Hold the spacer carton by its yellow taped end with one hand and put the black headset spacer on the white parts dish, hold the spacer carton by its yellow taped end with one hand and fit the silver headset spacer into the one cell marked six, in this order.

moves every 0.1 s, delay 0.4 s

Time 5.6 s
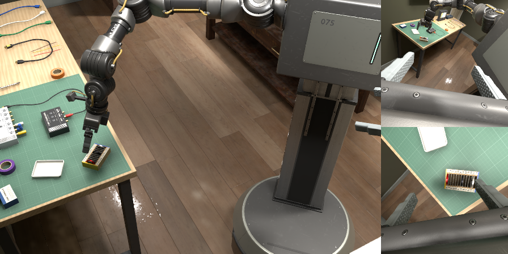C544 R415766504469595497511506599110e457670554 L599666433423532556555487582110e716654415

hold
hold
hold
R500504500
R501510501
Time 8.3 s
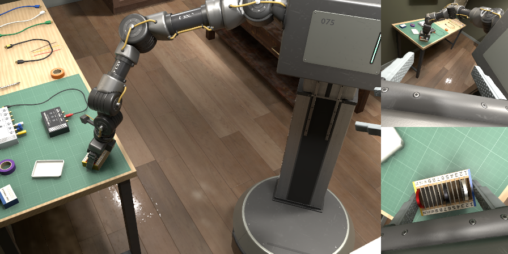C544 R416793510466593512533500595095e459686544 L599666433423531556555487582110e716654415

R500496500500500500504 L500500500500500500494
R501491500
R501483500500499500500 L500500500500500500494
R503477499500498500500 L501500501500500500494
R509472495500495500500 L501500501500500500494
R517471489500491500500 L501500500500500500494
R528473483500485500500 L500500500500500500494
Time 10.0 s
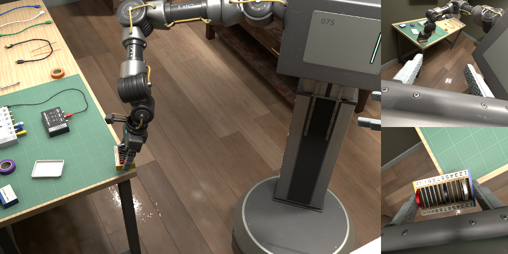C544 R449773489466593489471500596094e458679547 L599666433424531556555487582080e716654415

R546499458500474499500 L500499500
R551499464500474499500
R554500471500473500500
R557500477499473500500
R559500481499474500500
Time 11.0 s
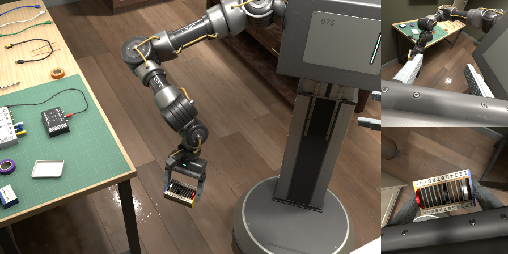C544 R500773453488593466406500533094e465695517 L599666433424532556555487582080e716654415

R523500500500490499500
R512500500
hold
R501500500500500500500
R500500500
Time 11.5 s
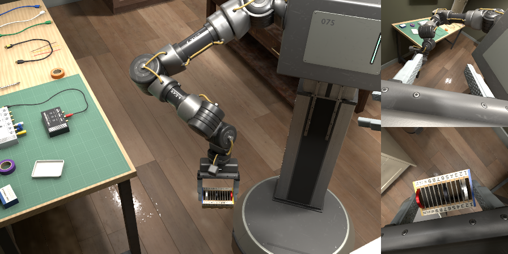C544 R523774450501593464400500499094e471700507 L599666433424531556555487582080e716654415

hold
L499501500
L493506498500499501500
L483514494500497503500
L472526490500495505500
L461538487500492506500
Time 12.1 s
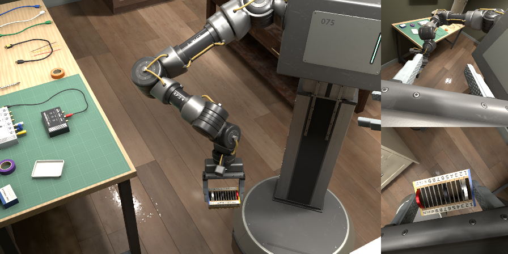C544 R525774450502593464400500496094e471700506 L599666433423531556555487582080e716654415

L452550486500489506500
L447562488500487506500
L444574493499485505500
L444584500498483503500
L447591508498482500500
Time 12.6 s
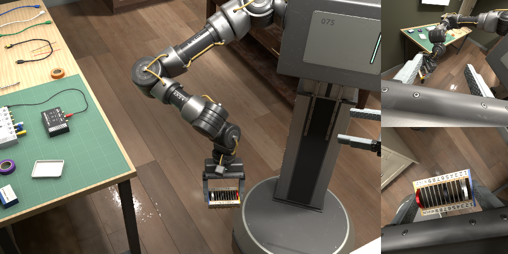C544 R525774450502593464400500496094e471700506 L584681428416525548547491588080e706666411

L453594517497481497500e459566517
L461593525497482494500
L470587532496484492500
L477579537497486491500
L484567539497488491500
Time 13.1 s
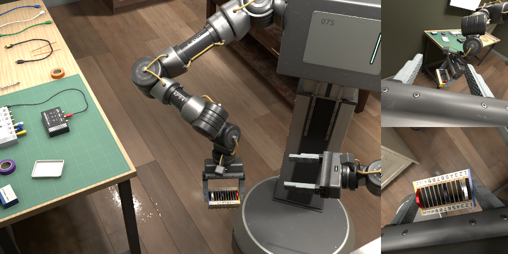C544 R525774450502593464400500496094e471700506 L556723429405523522522495598080e685697413

L489554536498491491500
L494540529498494492500
L497525519499496494500
L499512509
L500503503
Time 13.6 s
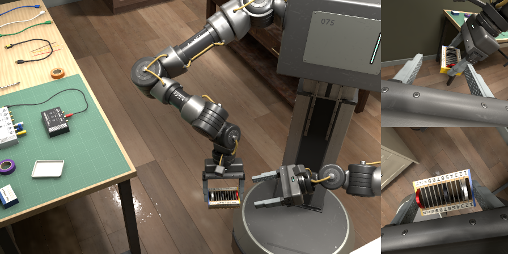C544 R525774450502593464400500496094e471700506 L545760446407538500499499600080e670723429

hold
hold
L500500500
L499500500
L494502500
L488505500500500500494
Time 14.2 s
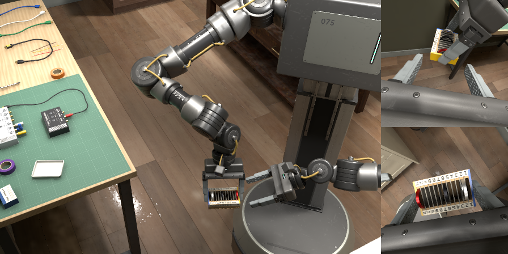C544 R525774450502593464400500496094e471700506 L544767451410542496496500600080e667727433

L482508500
L480509499
L481508499500500500497
L483507499
L487506500
L491504500
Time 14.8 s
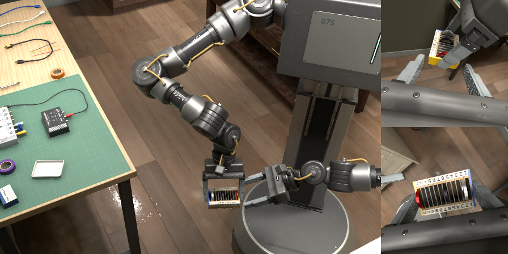C544 R525774450502593464400500496094e471700506 L538770451410542496496500600074e661728435

L496502500
hold
hold
L500500500499499500494
L500500500
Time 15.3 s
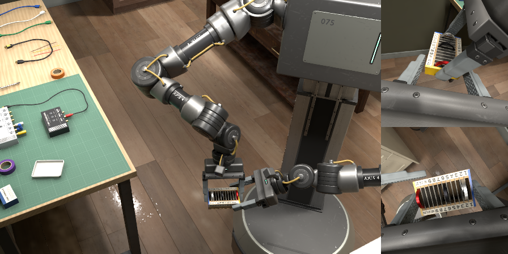C544 R525774450502593464400500496094e471700506 L531773451409542497496500600071e654729437

L500500500500500500500
hold
L500500500500500500494
hold
L500500500500500500494
hold
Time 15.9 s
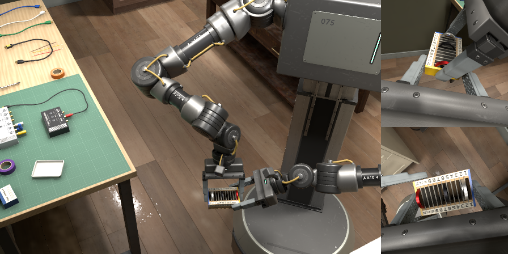C544 R525774450502593464400500496094e471700506 L531773451409542496495500600065e654729437

hold
hold
R500499500500500500516
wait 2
L501499501500500500504
hold
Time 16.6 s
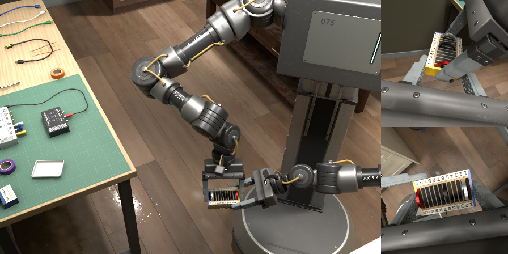C544 R525774450502593464400500496094e471700506 L531773451409542496495500600061e654729437

L500500500
hold
hold
hold
hold
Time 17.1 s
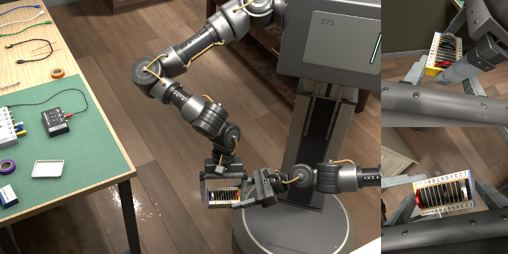C544 R525774450502593464400500496110e471700506 L532773451410542496495500600061e655729437

hold
R500496500
R500490500
R500481500e498483489
R501476500e496475485
R500477500e497471484
R500483501501500500460e498476487
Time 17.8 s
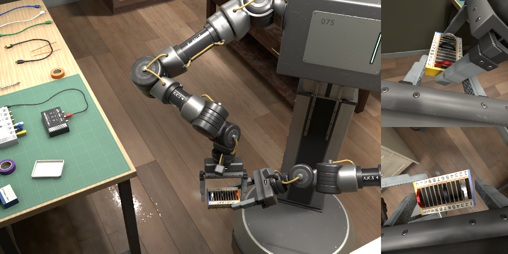C544 R525772450502593464400500496110e471699505 L531773451410542496495500600061e654729437

R499490501502500500460e499482490
R499497501502500500460e501489493
R499500500502500500500e500492495
R499501500502500500460e500493496
R499501501502500500460
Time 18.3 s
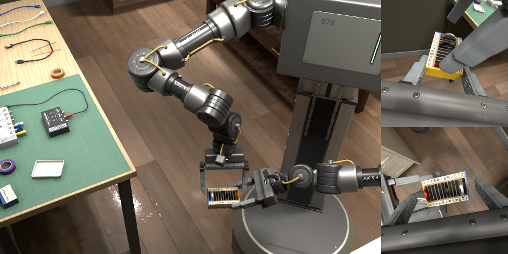C544 R525763450502594465400500496110e469688499 L531773451410542496495500600061e654729437

R500501501502499500460
R500501501502499500462
R499501501502500500500
hold
Re500494497
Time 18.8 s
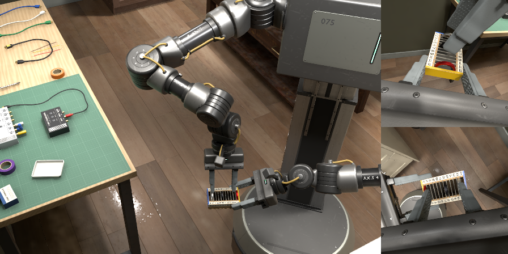C544 R525763450502595468400500496037e469685497 L531773451410542496495500600061e654729437

R500501500
hold
hold
hold
R500502501
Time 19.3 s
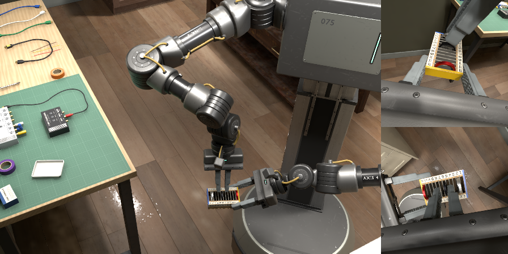C544 R524763451502595470400500496014e469683496 L531773451410542496495500600061e654729437

R500506501
R500509501
R500510500
R500509500
R501507500
hold
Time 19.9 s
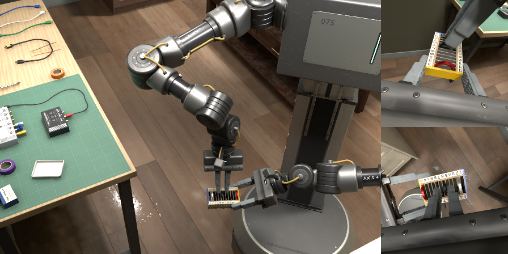C544 R524766451502595470400500496014e469685497 L531773451410542496495500600061e654729437

hold
hold
R500500500500500500486
hold
hold
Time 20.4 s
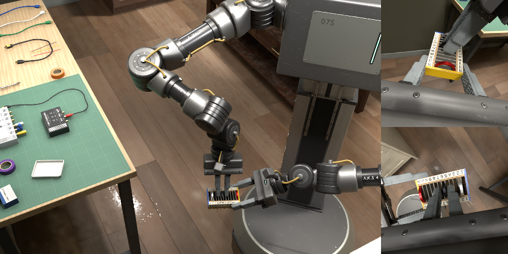C544 R524769451502595470400500496014e470687498 L531773451410542496495500600061e654729437

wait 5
R500497500
R500494501
R500489500
R500484500
R500479500e499480493
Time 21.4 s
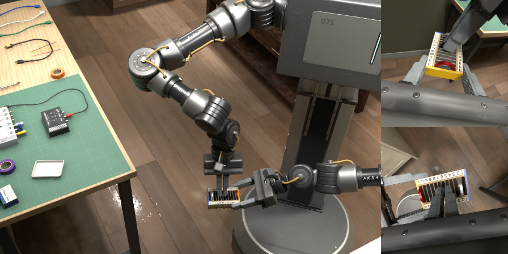C544 R524768451502595470400500496005e470687498 L531773451410542496495500600061e654729437

R498476500501500501500e498472490
R489476499501500502500e496471496
R476481498501500504500e493470504
R459490499502500507500e489476514
R446498499502499509500
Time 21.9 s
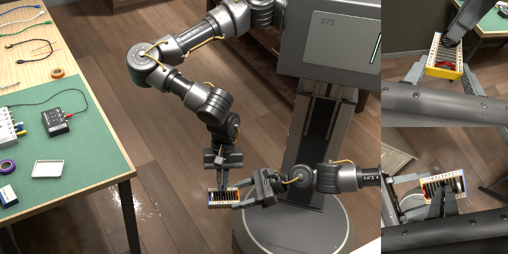C544 R524760451502595470400500496005e469679495 L531773451410542496495500600061e654729437

R438503502502499510500
R436505507502499511500
R437505514502500512500
R440505522502500512500
R444506530502499511500
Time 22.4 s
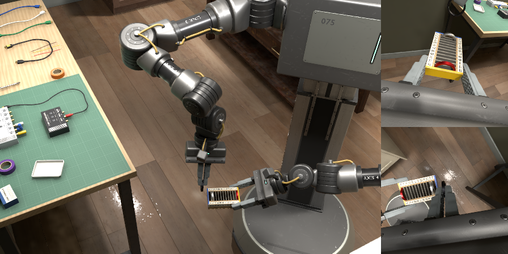C544 R503755450490596473401488494005e463670504 L531773451410542496495500600061e654729437

R447506535502499511500
R447507536502499511500
R445508534502500511500
R443508530502500511500
R441508526501499511500
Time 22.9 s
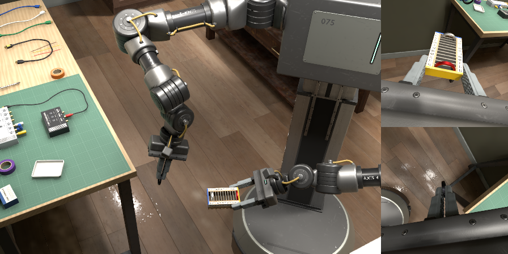C544 R472758462472593476405470492005e458670523 L531773451410542496495500600061e654729437

R440509523501499511500
R440509521501499512500
R439509520502499512500
R439509520502499511500
R439509519501499511500
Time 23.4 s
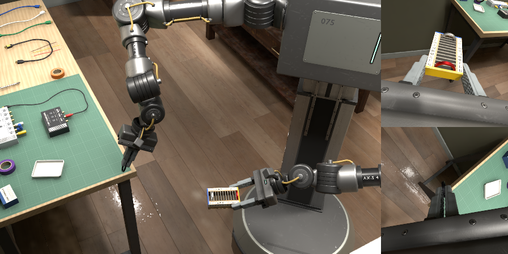C544 R443763477455587478413452490005e456670543 L531773451410542496495500600061e654729437

R440510519501499511500e500502504
R440510519501499511500e500504496
R441510518501499511500
R443512517501499511500
R448514516501499510500
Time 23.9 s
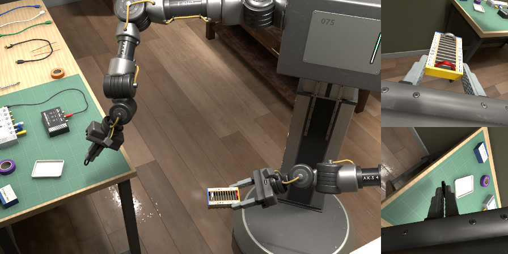C544 R411768487439577481424437487005e457671549 L531773451410542496495500600061e654729437

R461518511500499508500
R475522507500500505500
R489521502500500503500
R498516499
R502509498
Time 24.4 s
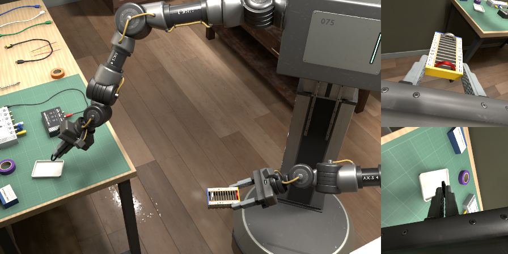C544 R384775496427566482436425484005e457678542 L531773451410542496495500600061e654729437

hold
hold
hold
hold
hold
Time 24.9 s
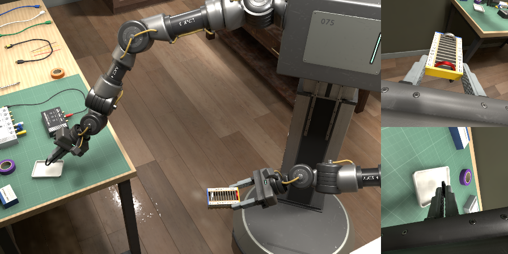C544 R381781497425564482438423484005e459685537 L531773451410542496495500600061e654729437

R500499499
R500499499
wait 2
R501503500
R501506500
R501510500
R501512500
R501512500
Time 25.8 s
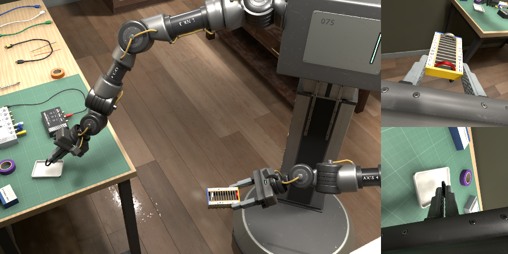C544 R381781496426564482438423484005e459685536 L531773451410542496495500600061e654729437

R501510500
R500506501
R500504500500500500510
R500502500500500500509
hold
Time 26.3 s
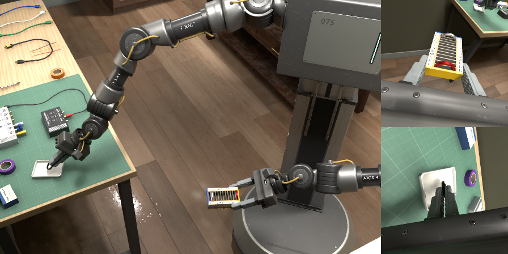C544 R381787496426564482438423484005e461690534 L531773451410542496495500600061e654729437

hold
R501499501
R504499501
R506498502
R508498502
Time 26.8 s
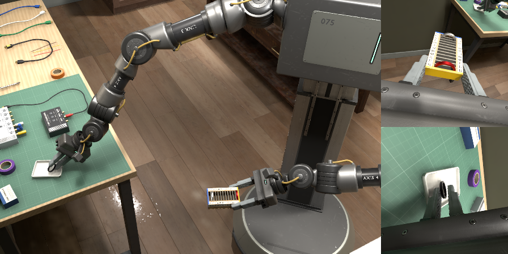C544 R381789496426564482438423484014e461691533 L531773451410542496495500600061e654729437

R508499502
hold
hold
hold
hold
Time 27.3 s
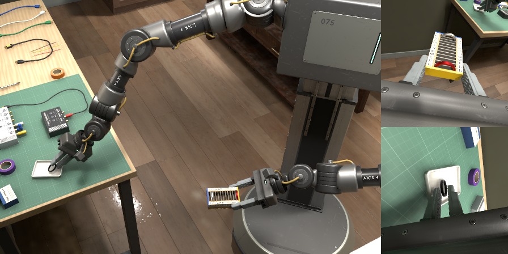C544 R384788497426564482438423484014e460689535 L531773451410542496495500600061e654729437

hold
hold
R500499501
hold
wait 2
R503494500
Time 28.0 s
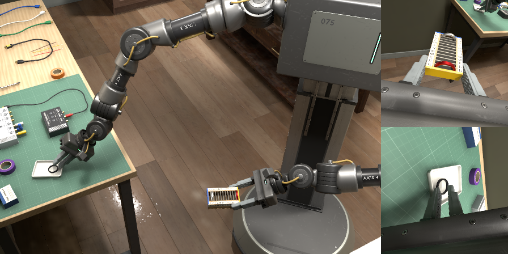C544 R384788497426564482438423484014e460689535 L531773451410542496495500600061e654729437

R506487501
R511477501499500499500
R518470500499500498500
R529470495499500496500
R540475489499500493500
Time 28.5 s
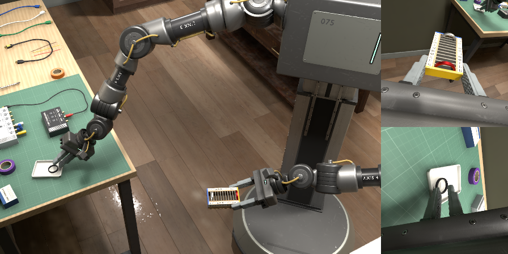C544 R385786498426564482438423484014e459686537 L531773451410542496495500600061e654729437

R549482483499501491500
R555486479499501489500
R558488477498501488500
R559489477498501488500
R559489477498501488500
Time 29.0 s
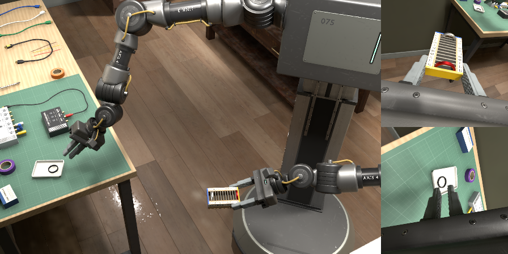C544 R401773494431570481431429486014e457674549 L531773451410542496495500600061e654729437

R559489477499501488500e497496486
R559490477499501487500e497496481
R559491476498501487500e499499477
R559491476498501488500e499500473
R559491474498501488500
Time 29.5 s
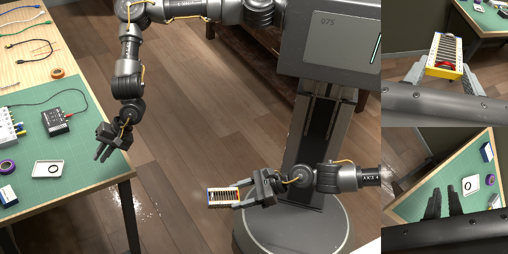C544 R431767483446582479418444489014e457671548 L531773451410542496495500600061e654729437

R557491471499501488500
R555492467499501488500
R554493464499501488500
R552493464498501488500
R554493467498500488500
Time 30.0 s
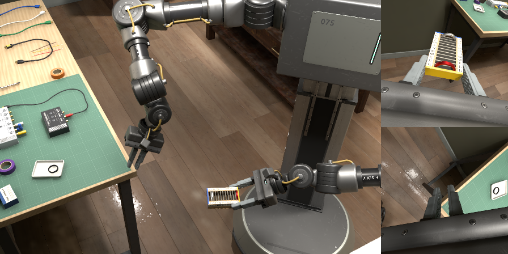C544 R460762471464590476408462492014e456670534 L531773451410542496495500600061e654729437

R556494474498500488500e508500465
R560494481498501488500e508499467
R561495488498501488500
R558497493498500489500
R551501497498500490500
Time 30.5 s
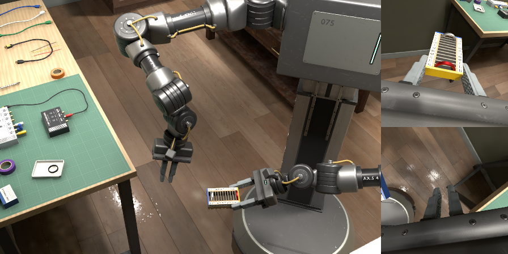C544 R488759454483595473402481494014e460672514 L531773451410542496495500600061e654729437

R537508499498500493500
R522515500499500495500
R509515500
R503512500
R500506500500500500500
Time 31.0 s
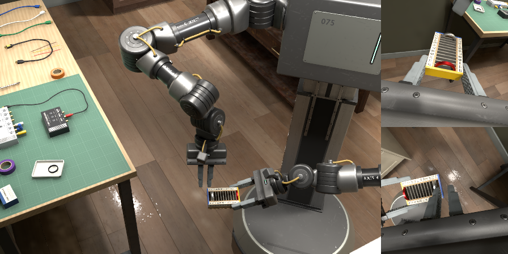C544 R514758451500595470400498495014e465675502 L531773451410542496495500600061e654729437

R500503500
R500500500
hold
hold
R500503500
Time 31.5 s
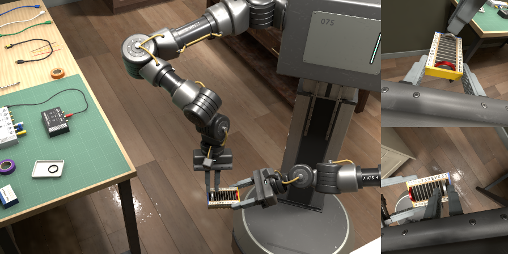C544 R517764450502595470400500495014e466679502 L531773451410542496495500600061e654729437

R501506500
R501509500
R501510500
R500509500
R500506500
hold
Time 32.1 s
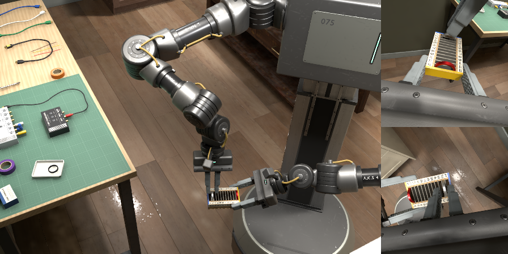C544 R517766450501595470400500495014e466680502 L531773451410542496495500600061e654729437

hold
R500500500
R500500500500500500486
hold
hold
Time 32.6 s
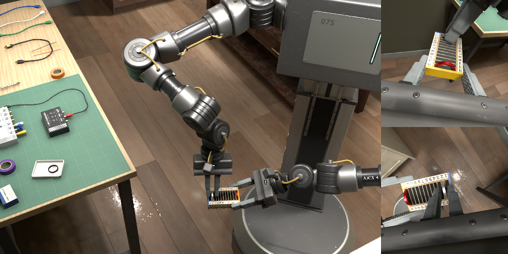C544 R517769450502595470400500495014e466682502 L531773451410542496495500600061e654729437

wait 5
R500496500
R500492500
R500487500
R501484500
R504483500
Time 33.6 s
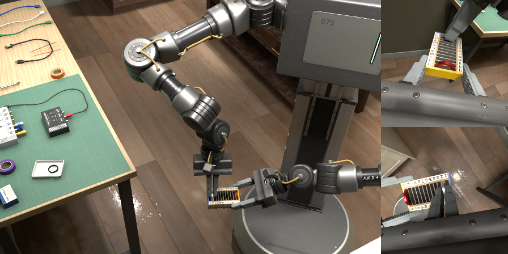C544 R517768450502595470400500495005e466682502 L531773451410542496495500600061e654729437

R507486501
R513492500e504493486
R518497500
R516502500
R511505501
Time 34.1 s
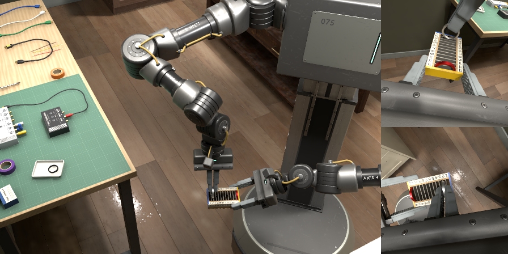C544 R518762450502595470400500495005e466678500 L531773451410542496495500600061e654729437

R505506501
R501505500
hold
hold
hold
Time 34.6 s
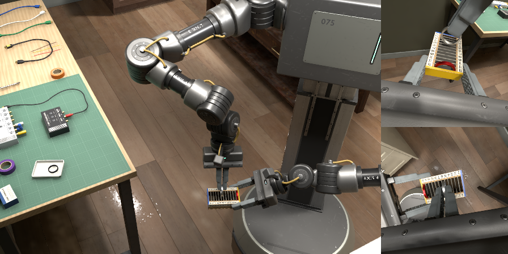C544 R524761451501595470400500495005e469678494 L531773451410542496495500600061e654729437

R501501501
R500503501
R500504501
R500504500
hold
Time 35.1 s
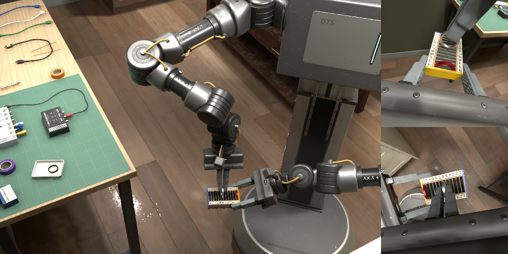C544 R524762451502595470400500495005e469679494 L531773451410542496495500600061e654729437

R500501500
hold
hold
hold
R501502500
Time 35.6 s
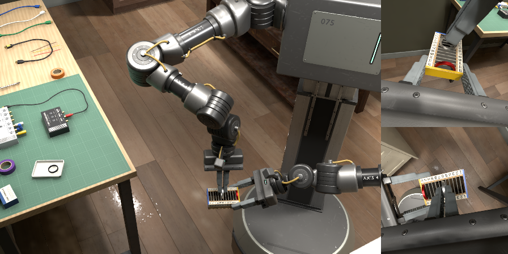C544 R524764451502595470400500495005e469680495 L531773451410542496495500600061e654729437

R501505500
R501508500
R500509500
R500508500
R500506500500500500510
R500503500500500500509
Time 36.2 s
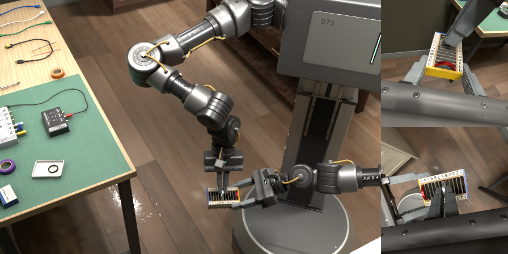C544 R524766451502595470400500496005e470681495 L531773451410542496495500600061e654729437

hold
hold
hold
hold
hold
